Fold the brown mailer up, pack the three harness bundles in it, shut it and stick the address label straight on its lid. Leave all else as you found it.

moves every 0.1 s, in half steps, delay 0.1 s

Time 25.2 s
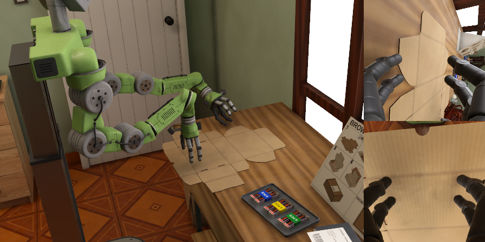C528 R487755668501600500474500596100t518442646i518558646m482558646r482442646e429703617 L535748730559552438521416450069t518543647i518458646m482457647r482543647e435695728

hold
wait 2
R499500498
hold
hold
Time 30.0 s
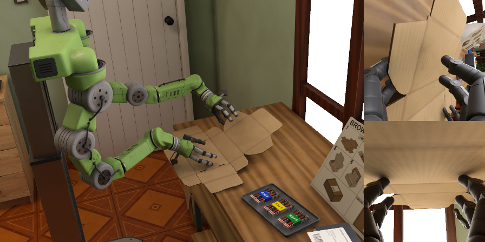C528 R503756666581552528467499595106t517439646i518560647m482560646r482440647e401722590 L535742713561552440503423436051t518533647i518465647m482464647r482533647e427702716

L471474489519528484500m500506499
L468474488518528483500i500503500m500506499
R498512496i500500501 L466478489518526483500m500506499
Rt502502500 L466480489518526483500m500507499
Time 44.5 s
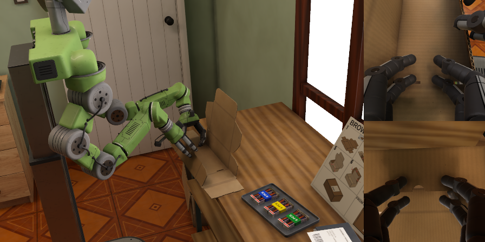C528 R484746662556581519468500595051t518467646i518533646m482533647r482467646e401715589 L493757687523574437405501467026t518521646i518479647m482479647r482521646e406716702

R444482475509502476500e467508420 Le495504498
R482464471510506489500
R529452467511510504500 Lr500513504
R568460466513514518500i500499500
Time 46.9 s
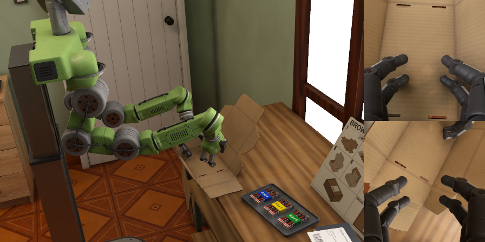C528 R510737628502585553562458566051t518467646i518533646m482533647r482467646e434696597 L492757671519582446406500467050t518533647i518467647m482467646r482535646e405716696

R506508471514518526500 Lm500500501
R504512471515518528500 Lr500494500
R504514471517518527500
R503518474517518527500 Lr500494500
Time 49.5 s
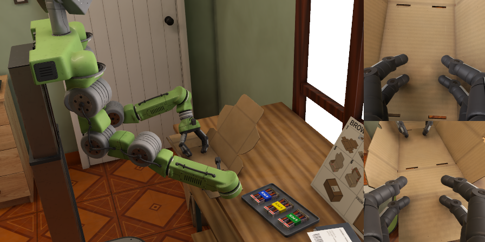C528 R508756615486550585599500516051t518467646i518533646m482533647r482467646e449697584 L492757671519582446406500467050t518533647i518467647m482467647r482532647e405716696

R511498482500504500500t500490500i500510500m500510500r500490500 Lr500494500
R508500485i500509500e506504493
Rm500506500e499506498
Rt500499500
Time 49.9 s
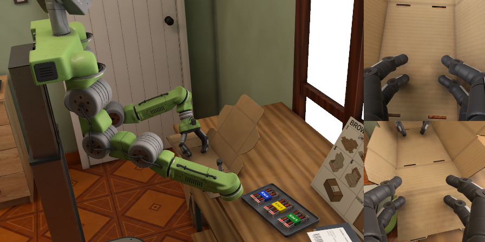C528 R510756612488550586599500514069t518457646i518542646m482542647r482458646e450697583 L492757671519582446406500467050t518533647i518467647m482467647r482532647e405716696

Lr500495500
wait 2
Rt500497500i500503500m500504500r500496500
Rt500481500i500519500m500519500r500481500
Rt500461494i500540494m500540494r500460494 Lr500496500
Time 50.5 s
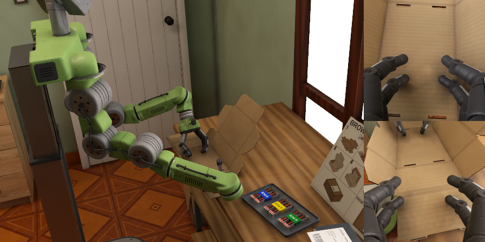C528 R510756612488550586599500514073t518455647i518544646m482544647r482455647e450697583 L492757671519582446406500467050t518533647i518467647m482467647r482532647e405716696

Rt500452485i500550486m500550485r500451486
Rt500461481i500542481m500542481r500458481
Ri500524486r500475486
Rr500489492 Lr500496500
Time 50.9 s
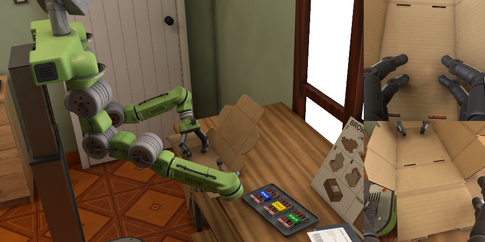C528 R510756612488550586599500514126t518408635i518596633m482596633r482404633e450697583 L492757671519582446406500467050t518533647i518467647m482467647r482532646e405716696

Rt500494494
Rt500498497i500501499 Lr500497500
hold
R497504512
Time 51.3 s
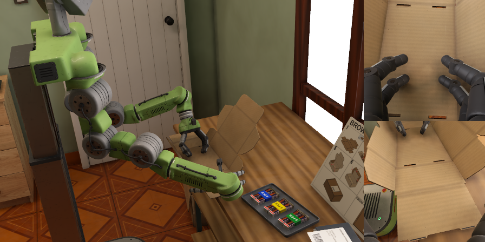C528 R510756612488550586599500514126t518399627i518602629m482600630r482398629e450697583 L492757671519582446406500467050t518533647i518467647m482467647r482532646e405716696

R492512530 Lm500499500
R491514548500502500500
R497508556500506500500
R513502551501506502500 Lr500497501
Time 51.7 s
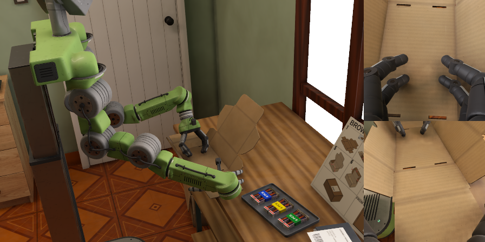C528 R509758619489550586599500513126t518399627i518602629m482600630r482398629e446699587 L492757671519582446406500467050t518533647i518467647m482467646r482532646e405716696

R532502536499506503500
R543502526499502503500 Lm500500501r500498501
R539504526501496502500
R523502531500486500500
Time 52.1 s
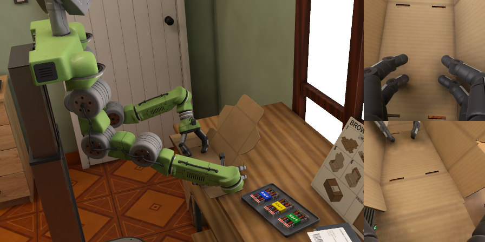C528 R515758626489550586599502511126t518399627i518602628m482600630r482398629e454699588 L492757671519582446406500467050t518533647i518467647m482467646r482532646e405716696

R502502532500474500500 Lr500499501
R491500533499466498500
R489498534499464498500
R487500535498464501500
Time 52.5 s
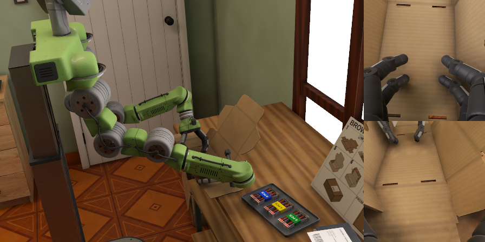C528 R516758633472550582595501531126t518399627i518603628m482600630r482398629e465695591 L492757671519582446406500467050t518533647i518467647m482467646r482532646e405716696

R487504533498466501500
R478502524500474500500
R464500508503486501500 Lm500499501r500499501
R455502499504500500500
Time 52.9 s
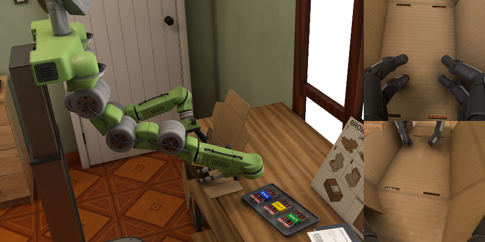C528 R513758638456549575586501551126t518399627i518602628m482600630r482398629e470693594 L493757671519582446406500467050t518533647i518467647m482468646r482533646e405716696

R455504499505508502500
R464504508509516505500
R478504519509524505500 Lm500499501
R488504526509526505500
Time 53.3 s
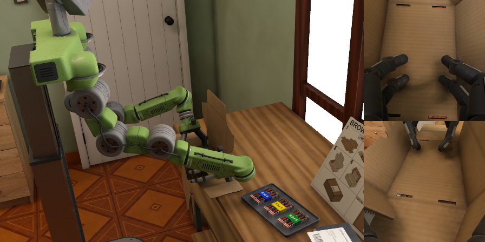C528 R505757638462545581590499543126t518399627i518602628m482600630r482398629e458698594 L492757671519582446406500467050t518533647i518467647m482467646r482532646e405716696

R492502521507522506500 Lr500500501
R495502513504514505500m500493504r500507504
R501500506m500488508r500513508
R501500502m500487508r500513508
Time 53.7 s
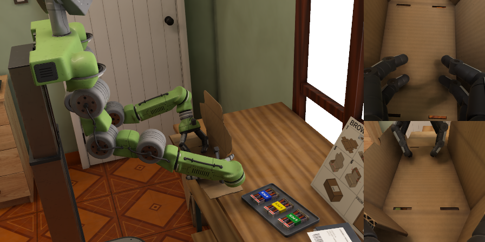C528 R505757641471541587595499532126t518399627i518602628m482597632r482402631e453700594 L492757671519582446406500467050t518533647i518467647m482467647r482532646e405716696

R500500500t500501501i500499501m500501500r500500501
R500500500t500505504i500493506m500497502r500503502
R502498499 Lr500500501
R501498497t500507505i500491506m500493503r500507503 Lm500498501
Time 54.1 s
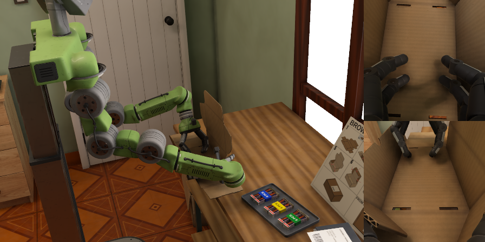C528 R505757641471540587595500532126t518400628i518600631m482591636r482409636e454700594 L492757671519582446406500467050t518533647i518467647m482467647r482533646e405716696

R501498497t500507505m500494503r500506503
R501498497t500506504i500495502m500495502r500505502
R504498498i500499500m500496501r500504502
Rt500504503i500499500m500497501r500505502 L496510500t500502500i500498500m500495501r500503501
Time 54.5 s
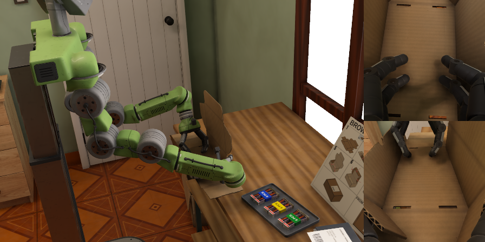C528 R506757640471540587595500531126t518406632i518592635m482584640r482414638e454700593 L492757671519582446406500467050t518533647i518467647m482467647r482533646e405716696

Rm500496502r500506503 L496500500
R500498500i500498501m500495502r500508504 L494484505t500505500i500495500m500491501r500508501
Rt500504503i500497502m500493504r500510505 L491466518t500510500i500490500m500485500r500515500
Ri500496503m500490505r500511506 L487448533t500510500i500490500m500490499r500512499
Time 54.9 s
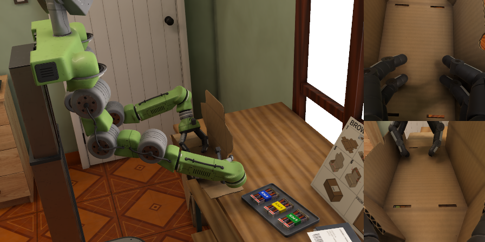C528 R506757640471540587595500531126t518408634i518592635m482582640r482416639e454699593 L492755672519582446406500467057t518537647i518464647m482461648r482537648e404715696

Rt500504502i500496502m500488505r500513505 L483434543m500495499
Rt500504502i500496502m500485506r500514506 L480434556495502498500m500500499
Ri500497501m500483506r500516506 L476446573488502497500t500504500i500496500m500498500r500506499
Ri500488506m500482506r500516506 L474466587480502494500t500503500r500503500
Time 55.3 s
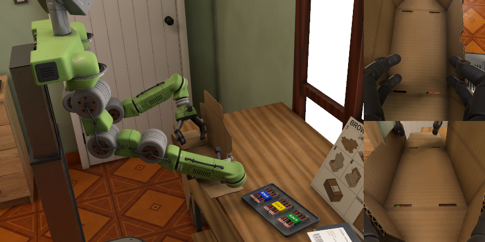C528 R506757640471540587595500531126t518412636i518587638m482581641r482418641e454699593 L488742682520580443405500468074t518545646i518455647m482454647r482547647e403710700

Ri500487506m500481507r500518507 L471484595474502492500i500497500r500501500
Rt500501501i500487506m500479507r500521507 L471504595472502491500
Rt500508504i500489504m500484505r500518506 L474522591471502489500
Rt500509504i500489504m500483505r500519506 L481542582471500489500
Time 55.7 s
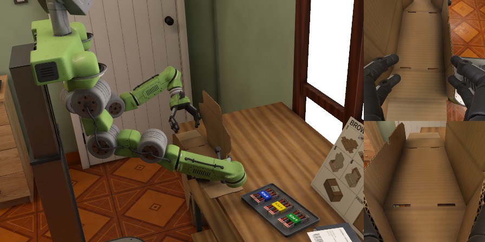C528 R506757640472540587595500531126t518414637i518578642m482578642r482418641e454699593 L483740702523566429405500469079t518548647i518452647m482452647r482549646e403708708

Rt500507503i500492503m500485505r500518506 L485558568472500491500
Rt500498499i500500501m500492503r500511504 L489560552477500493500
Rt500493497i500505498m500497501r500506503 L493548536484500494500
Rt500492496i500508496m500501499r500503501 L495530522492500497500
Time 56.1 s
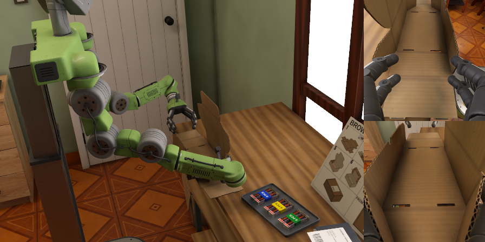C528 R506756640472540587595500531126t518419640i518578642m482578642r482418640e454699593 L480751715527549417405500469079t518548647i518452647m482452647r482549646e407711717

Rt500493496i500508496m500502499r500501500 L497512508497500499500
Rt500501501i500496502m500494503r500507503
Rt500511505i500481507m500482506r500518507
Rt500516508i500473509m500474508r500525509
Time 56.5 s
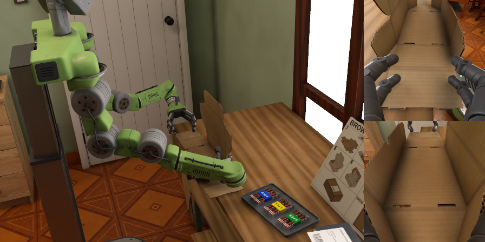C528 R506757640471541587595500531126t518413637i518583640m482580641r482417640e454699593 L480753717527547416405500469079t518548647i518452647m482452647r482549646e408711718

Rm500474507r500526508
Rt500501501i500493503m500485505r500518507
Rt500495498i500504499m500493503r500511505 L500500500
Rt500492496i500510497m500498501r500506503 L503500501
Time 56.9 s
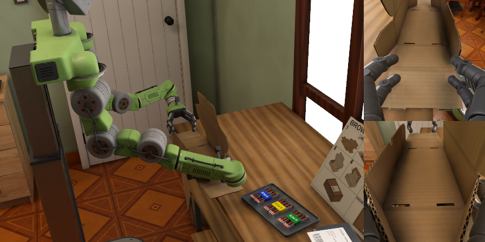C528 R506756640472540587595500531126t518421641i518573644m482577643r482418640e454699593 L480753717527547416405500469079t518548647i518452647m482452647r482549646e408711718

Rt500491495i500510495m500501499r500503501
Ri500508496m500503499r500501500
Rt500498498i500504498m500504498r500498499
Rt500504503i500495503m500497502r500503502
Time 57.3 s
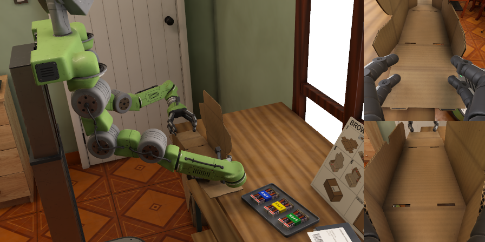C528 R506757640471541587595500531126t518411636i518585639m482581641r482416640e454699593 L481753717527547416405500469079t518548647i518452647m482452647r482549646e408711718

Rt500507504i500489505m500492503r500507503
Rt500501501i500497501m500499500r500501500
Rt500503502i500496502m500495503r500505503
Rt500503502i500496502m500494503r500507504
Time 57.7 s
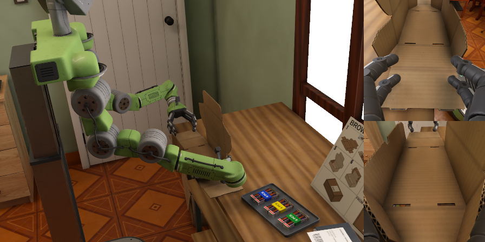C528 R506757640471540587595500531126t518414638i518581641m482581641r482416639e454699593 L481753717527547416405500469079t518548647i518452647m482452647r482549646e408711718

Rt500505503i500493503m500492504r500509505 Lt500504500i500496500m500496500r500503500
Rt500506503i500492504m500491504r500510505 Lt500519499i500481499m500481499r500518499
Rt500506503i500491504m500489504r500512505 Lt500537492i500462492m500462492r500538492
Ri500490504m500488505r500513506 Lt500544484i500453484m500455485r500544486
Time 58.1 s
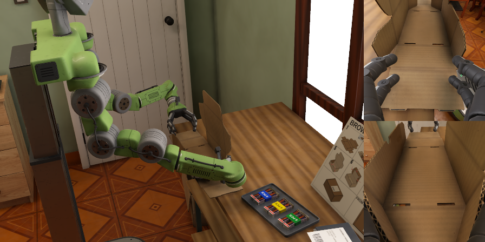C528 R506757640471540587595500531126t518418640i518578642m482579643r482417641e454699593 L481753717527547416405500469101t518559646i518442647m482442647r482558647e408711718

Rt500505503i500489504m500487505r500515506 Lt500534482i500463483m500463483r500537483
Rt500506503i500489504m500486505r500517507 Li500479487m500479487
Rt500507503i500489504m500485505r500519507
Rt500508503i500488504m500483505r500520507 Lt500507493
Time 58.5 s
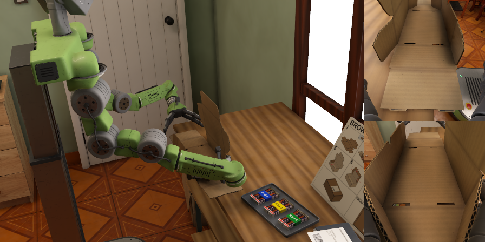C528 R506756640471540587595500531126t518419641i518575644m482578643r482418641e454699593 L480753717527547416405500469126t518597632i518399630m482399630r482600630e408711718

Ri500487504m500482506r500522507
Ri500487504m500484505
Rt500503501i500494502m500490504r500516506
Rt500499499i500500501m500496501r500510504 L499500498t500499500i500501500m500501500
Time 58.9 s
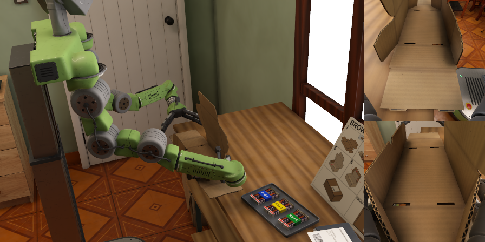C528 R506756640471540587595500531126t519421642i518574644m482578643r482419642e454699593 L480753717527547416405500469126t518601627i518397628m482398629r482602629e408711718

Rt500496498i500505498m500499500r500505502 L506504489t500498501i500503502m500502502r500498501
Rt500495498i500506498m500501500r500503502 L517512470t500494505i500510507m500510507r500491507
R498502501i500505498m500501500r500502501 L524514456t500497503i500503502m500503503r500497502
Rt500497499i500504498m500502500r500501500 L524512447t500500501i500500499m500501500
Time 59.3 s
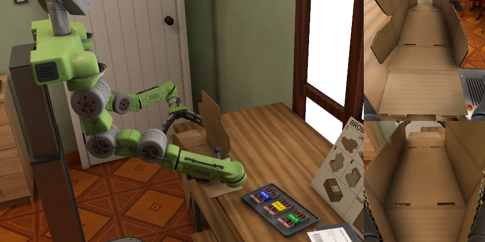C528 R506757640471541587595500531126t519416640i518581641m482581642r482417641e454699593 L483755713527547416405500469126t518597630i518403632m482403633r482598632e408713716

Rt500498499i500503498r500499500 L521508446i500497498r500502498
Rt500498499i500503498m500501499 L515504451t500499501i500500499m500497498
Ri500503498m500501499r500499500 L508500470t500493506m500504502r500495503
Rt500501500i500498501m500499500r500504502 L499498489t500487510i500501500m500511507r500489507
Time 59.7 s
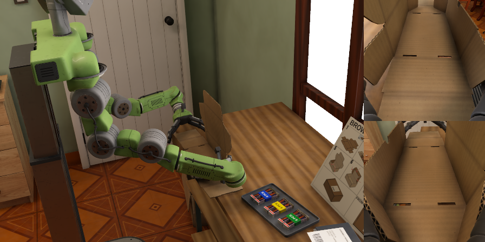C528 R506757640471541587595500531126t519413638i518585639m482582642r482415640e454699593 L487757703527547416405500469126t518597630i518403632m482401631r482598631e408715712

Rt500503501i500493503m500493503r500509503 L495496503t500499500i500498499r500488508
Ri500491504 L494496505m500511507r500490507
Rt500504503i500491505m500492504r500509504 L495498503t500506495m500511507r500490506
Rt500504503m500491504r500509505 L495496503m500513508r500487507
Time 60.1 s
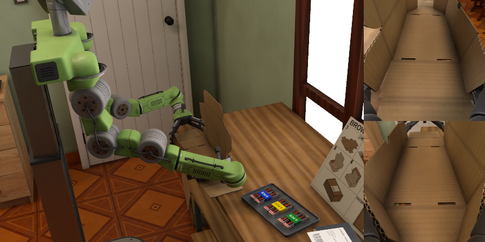C528 R506757640471541587595500531126t519415639i518581641m482581642r482418641e454699593 L487756703527547416405500469126t518594633i518403632m482413639r482586639e407714712

Rt500505503i500493504m500490505r500511506 L493496503t500497502i500505503m500505502r500493503
Rt500505502i500491503m500489504r500513505 L495496503t500495504i500508506m500505502r500493503
Ri500490503m500489504 L495496503t500493505i500510506m500504501r500494502
Ri500492503m500490503r500511504 L495494503m500504502
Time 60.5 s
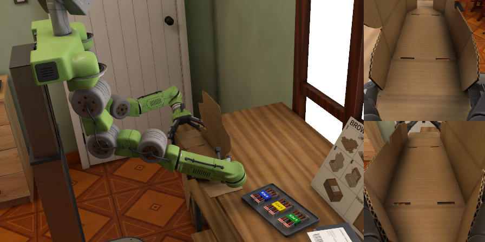C528 R506757640472540587595500531126t519419641i518578643m482579643r482418642e454699593 L486756704527547416405500469126t518592635i518408635m482421643r482577644e407714712

Rt499499500i500498501m500495502r500507503 L495496503t500492505i500510505m500508504r500491504
Rt499497499i500502500m500498501r500505502 L495496503t500491506i500511506m500511505r500488505
Rt500496498i500504498m500500501r500503501 Lt500491506i500511506m500512505r500487505
Ri500504498m500501500r500502501 Lt500492504i500511505m500513504r500487504
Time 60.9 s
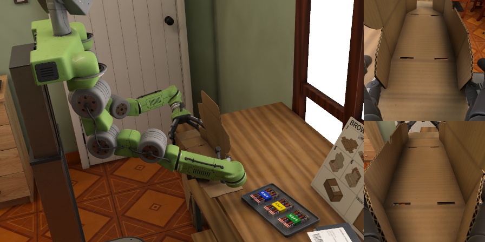C528 R506757640472540587595500531126t518417641i518579642m482580643r482418641e454699593 L485755704527547416405500469126t518582641i518419642m482429647r482569648e406714712

Rt500498499i500503499r500501501 L497498499t500491504i500512505m500513504r500486503
Ri500503499 Lt500488505i500514505m500516502r500483501
Rt500499500m500500499r500500501 Lt500488505i500515505m500516501r500483500
Ri500502499 L499498498t500487505i500516505m500517499r500482498
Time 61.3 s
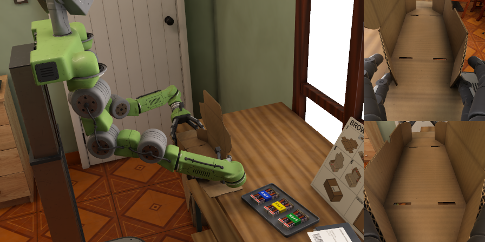C528 R506757640472541587595500531126t518414639i518584640m482582642r482417642e454699593 L485755704527547416405500469121t518570647i518433648m482443651r482555650e406714711

Rt500499499r500501500 Lt500489503i500514504m500514498r500485498
Rm500501500 Lt500495500i500505501m500504498r500495498
Rt500499499i500501499m500500501r500500499 L498500496t500499498i500501499m500498498r500501499
Rt500501501i500496502m500497502r500503501 Lt500497497i500504497m500499498r500499498
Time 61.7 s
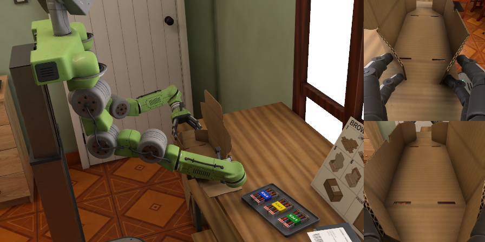C528 R506757640471541587595500531126t518413638i518586639m482583641r482417641e454699593 L485755704527547416405500469100t518558650i518442651m482456649r482543648e406714711

Rt500505503i500490505m500491504r500508504 L498498496t500495498i500506498m500503498r500496499
Ri500489505m500492503 Lt500493499i500509499m500506499r500493499
Rt500506503i500491504m500492503r500509504 L499498498t500491499i500512499m500508499r500490499
Rm500492503r500510504 L501498497t500492499i500512499m500507499r500490499
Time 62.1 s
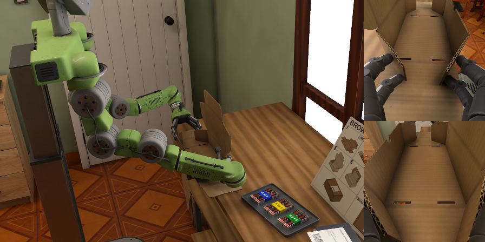C528 R506757640471540587595500531126t518416640i518579642m482579643r482418642e454699593 L485755703527547416405500469093t518554647i518445648m482459647r482541647e406714711

Rt500502501i500497501m500495502r500508503 L504498485t500492499i500512499m500507499r500491499
Rt501500500i500500501m500498501r500506503 L508498465t500492500i500511499m500507499r500493499
Rt500499499i500502499m500499500r500504502 L513498452t500492500i500510500m500507499r500493499
Rt500499499i500502499m500500501r500504502 L516498444t500493500i500510500m500507499r500493499
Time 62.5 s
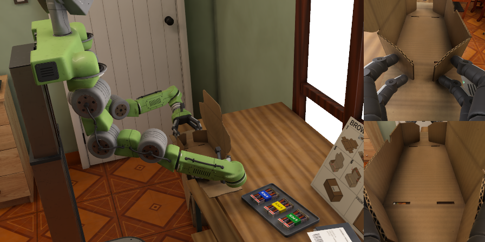C528 R506757640471541587595500531126t518416640i518581642m482579643r482417641e454699593 L487755699527547416405500469073t518544646i518455646m482467646r482531646e406715709

Rt500499500i500501499m500500501r500504502 L515498442t500494500i500509500m500497501r500505501
Ri500501500m500500501r500503502 L515498442t500497500i500505500m500493501r500509501
Rm500499500 L516498449t500502500i500499500m500490501r500512501
Ri500501500 L514500454t500504500i500495500m500492500r500509500
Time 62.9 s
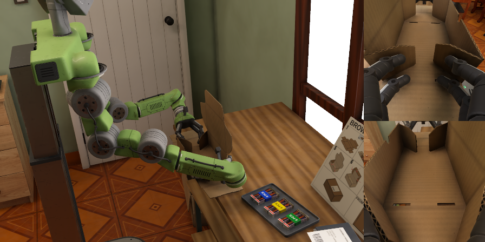C528 R506757640471540587595500531126t518414639i518584640m482582642r482416641e454699593 L490754688527547416405500469058t518538646i518464646m482466646r482534646e405716705

Rm500499500r500502501 L509500467t500505500i500494500m500494500r500506500
Lt500506500i500492500m500493500r500507500
Lt500507500i500491500m500491500r500509500
Rt500501500 Lt500507500i500491500m500492500r500509500
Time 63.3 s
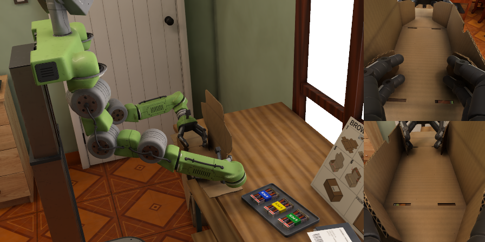C528 R506757640471541587595500531126t518413639i518586639m482582642r482416641e454699593 L492755682527547416405500469069t518544646i518459646m482457646r482541646e405716704

Li500491500r500509500
Li500493500r500508500
Li500494500r500507500
Rt500503502i500494503m500497502r500506503 Li500495500
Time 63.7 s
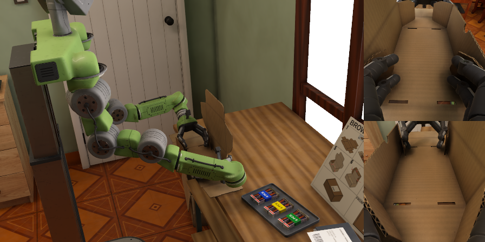C528 R506757640471541587595500531126t518413638i518586639m482582642r482416641e454699593 L492755682527547416405500469083t518550646i518451647m482451646r482549647e405716704

Rt500504502i500491504m500495502r500508503
Ri500490504
Ri500495502m500497501r500505502
Rt500502501
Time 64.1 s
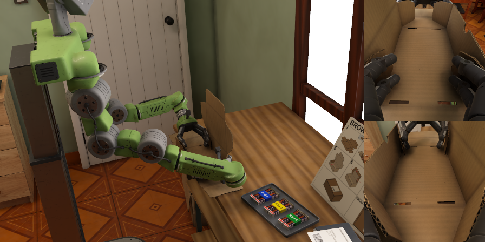C528 R506757640471540587595500531126t518415639i518582641m482581642r482417641e454699593 L492755682527547416405500469084t518550646i518450647m482451646r482550647e405716704

Rt500505503i500491505m500492504r500511505 Li500497499
Rt500506504i500487506m500490505r500513506 Li500498499r500503499
Rt500506503m500490504
R496498500t500502501i500492503m500494502r500508503
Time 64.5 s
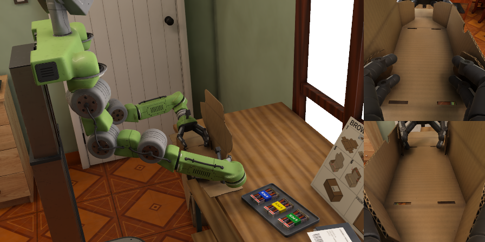C528 R506757640472540587595500531126t518417641i518581642m482580643r482418642e454699593 L492755683527547416405500469082t518550646i518451647m482451646r482550647e405716704

Rt500501500i500497501m500496501r500505502
Rt500499500i500500501m500498501r500503502
Rt500499499i500501500m500498501r500502501 Lt500500501i500495500
Ri500501500m500499501 Li500495500
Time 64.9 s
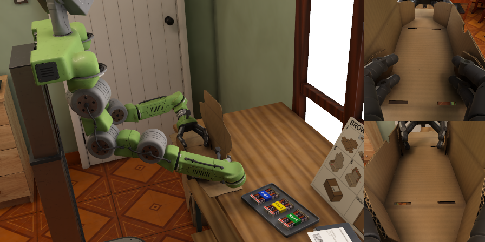C528 R506757640472540587595500531126t518415640i518583641m482581642r482417642e454699593 L492755682527547416405500469082t518550646i518451646m482451646r482550646e405716704

Rt500499500i500501500r500502501 Li500495500
Ri500501500m500499501 Lr500502500
R498498501m500499500r500502501 Lt500500499
Rt500501500i500499500 Li500498499r500501500
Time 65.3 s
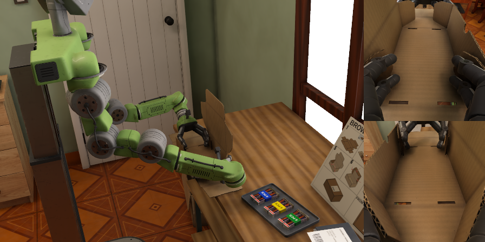C528 R506757640471540587595500531126t518413639i518586639m482582642r482417642e454699593 L492755682527547416405500469085t518550647i518449647m482451646r482551646e405716704

Rm500499500r500502500
Ri500499500
R498498505 L497498503
R496498511500502500500t500503502i500493504m500497502r500505503e491508504 L498498510i500499500r500501500
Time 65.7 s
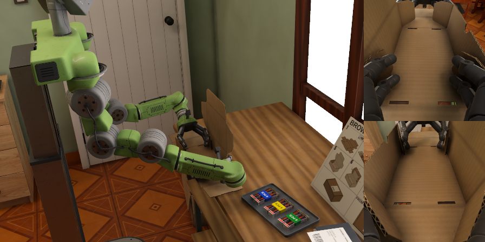C528 R506757640471540587595500531126t518413638i518586639m482582642r482417641e454699593 L492755683527547416405500469084t518550646i518449646m482451646r482551647e405716704

R494498520t500506503i500486506m500491504r500511505 L498498521500502500500r500501500
R491498528500504500500t500509504i500481508m500487505r500515506 L498498529r500499500
R491500533500504500500t500505503i500489505m500491504r500510505 L498498534500504500500i500499500
R491500533499504498500t500501501i500495503m500495502r500506503 L498498534
